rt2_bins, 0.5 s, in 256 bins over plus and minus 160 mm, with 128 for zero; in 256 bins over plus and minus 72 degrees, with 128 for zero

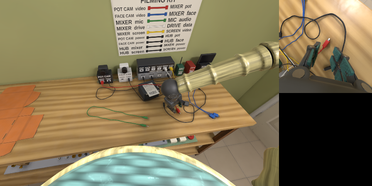R 547 -199 57, 22 -34 -91, -57 71 -41, 42. Base. Head 3 48. Camera 128 3 641, 67 3 -75, 5 -100 0

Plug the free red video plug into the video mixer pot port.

0 131 124 127 154 148 131 159 128 128 128 128 128
